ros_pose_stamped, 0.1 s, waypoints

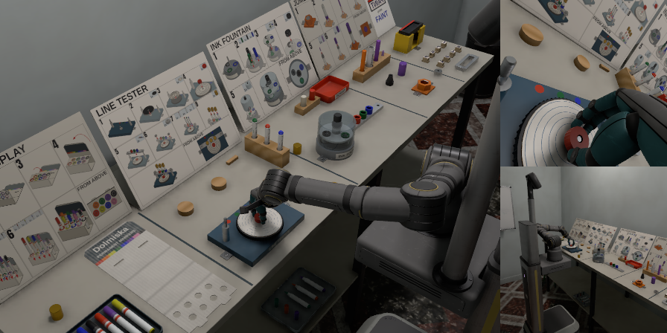R 408 277 893, 0 0 -100, 81 -59 0, 19, tips 7 23 104, 21 53 105, 5 56 105. Base. Camera -266 1132 1920, 50 -61 -62, -78 -63 -1
pose: {position: {x: 0.4079, y: 0.2767, z: 0.8933}, orientation: {x: 0.891, y: 0.453, z: 0.002, w: 0.000}}
gripper: {position: 0.0190}
thumb: {thumb_x: 0.0072, thumb_y: 0.0227, thumb_z: 0.1036}
index: {index_x: 0.0210, index_y: 0.0529, index_z: 0.1053}
middle: {middle_x: 0.0052, middle_y: 0.0558, middle_z: 0.1054}
base: {forward: 0.0000, left: 0.0000, turn_left: 0.000}

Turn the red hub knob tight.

pose: {position: {x: 0.4072, y: 0.2754, z: 0.8930}, orientation: {x: 0.944, y: 0.329, z: 0.000, w: 0.002}}
gripper: {position: 0.0041}
thumb: {thumb_x: 0.0185, thumb_y: 0.0495, thumb_z: 0.0926}
index: {index_x: 0.0178, index_y: 0.0386, index_z: 0.1001}
middle: {middle_x: 0.0049, middle_y: 0.0409, middle_z: 0.0987}
base: {forward: 0.0001, left: 0.0009, turn_left: 0.001}
